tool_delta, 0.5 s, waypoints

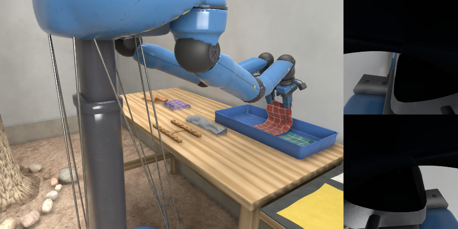R 569 346 1171, 29 93 21, 76 -36 54, 7. L 516 347 1252, 31 93 18, -77 36 -53, 10. Base. Camera 478, 0 32 95, 100 -1 0

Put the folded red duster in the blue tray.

R495413535514501500498 L505588533486500499496 B500500500
